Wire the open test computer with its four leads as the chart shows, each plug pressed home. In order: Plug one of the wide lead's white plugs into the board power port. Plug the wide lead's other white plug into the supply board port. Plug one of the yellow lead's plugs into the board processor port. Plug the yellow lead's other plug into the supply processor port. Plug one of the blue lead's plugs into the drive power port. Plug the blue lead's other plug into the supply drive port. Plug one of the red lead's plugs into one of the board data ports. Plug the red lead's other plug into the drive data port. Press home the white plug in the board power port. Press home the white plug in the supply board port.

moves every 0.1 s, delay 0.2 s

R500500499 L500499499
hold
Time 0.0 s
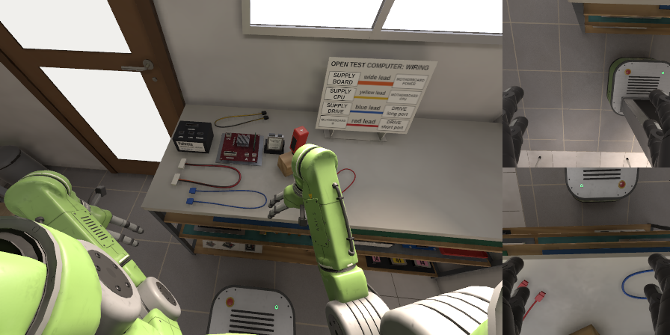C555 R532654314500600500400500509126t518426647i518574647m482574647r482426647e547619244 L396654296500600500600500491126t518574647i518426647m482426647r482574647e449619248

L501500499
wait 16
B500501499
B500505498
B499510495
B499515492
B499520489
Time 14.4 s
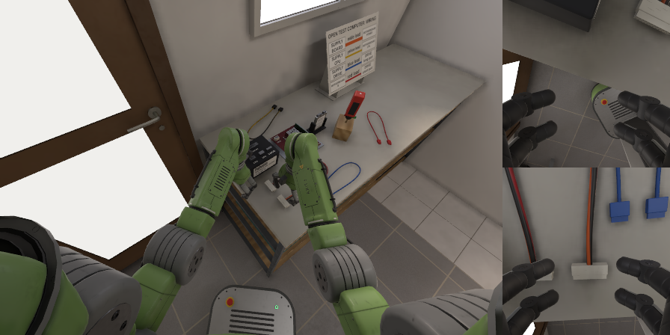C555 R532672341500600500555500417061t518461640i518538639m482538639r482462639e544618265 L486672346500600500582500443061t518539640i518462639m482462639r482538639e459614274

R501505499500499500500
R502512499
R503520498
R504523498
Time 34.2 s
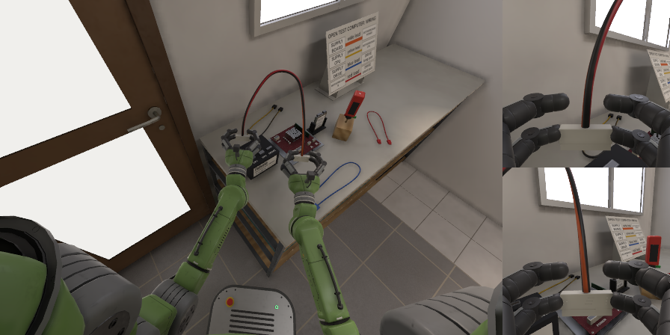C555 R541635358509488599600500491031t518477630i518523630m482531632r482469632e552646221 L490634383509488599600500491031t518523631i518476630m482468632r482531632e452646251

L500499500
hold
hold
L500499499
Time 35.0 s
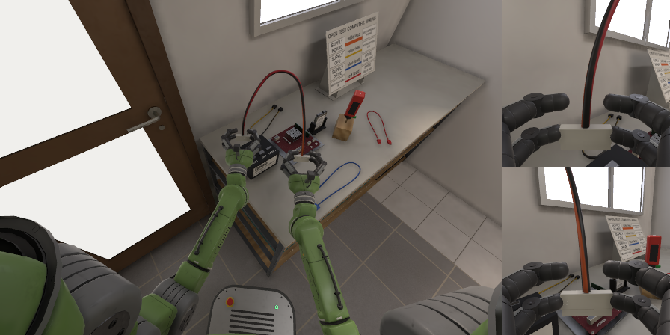C555 R541635358509488599600500491031t518477630i518523630m482531632r482469632e552646221 L491635383509488599600500491031t518523631i518476630m482468632r482531632e452646252

hold
hold
hold
B500499501
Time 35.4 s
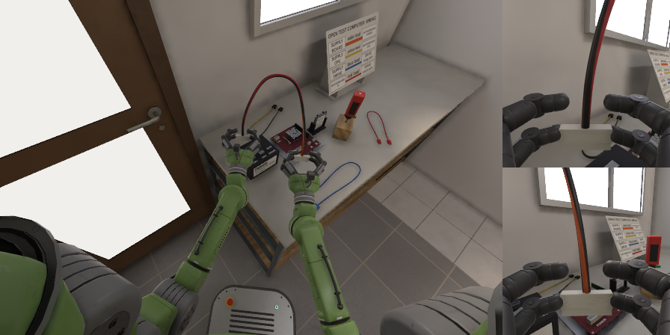C555 R541635358509488599600500491031t518477630i518523630m482531632r482469632e552646221 L491634383509488599600500491031t518523631i518476630m482468632r482531632e452646251

B500497502
B500496503
B500495504
B501493506
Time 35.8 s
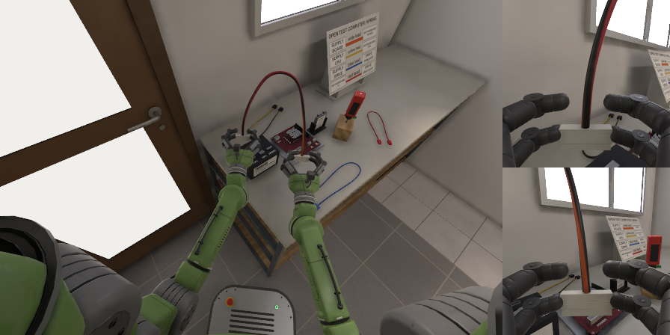C555 R541635358509488599600500491031t518477630i518523630m482531632r482469632e552646221 L491635383509488599600500491031t518523631i518476630m482468632r482531632e452646252

B501492507
B501491507
B500491508
B500490508
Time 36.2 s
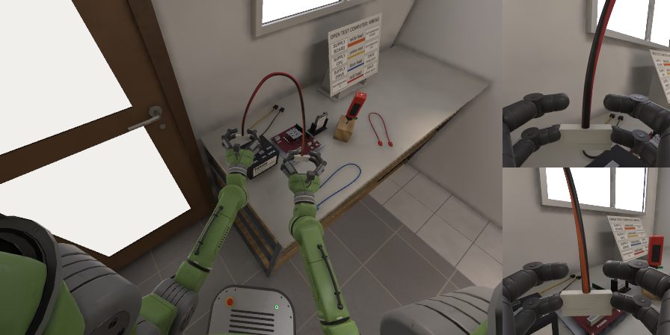C555 R541635358509488599600500491031t518477630i518523630m482531632r482469632e552646221 L491635383509488599600500491031t518523631i518476630m482468632r482531632e451646252

B500489509
B501489509
B501489509
B501489509
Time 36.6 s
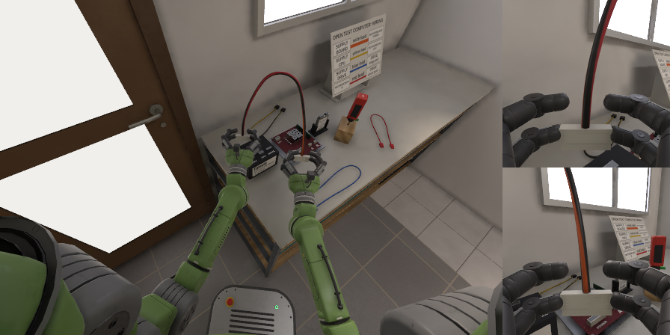C555 R541635358509488599600500491031t518477630i518523630m482531632r482469632e552646221 L491634383509488599600500491031t518523631i518476630m482468632r482531632e451646252

B501489509
B501490509
B500490508
B500491507
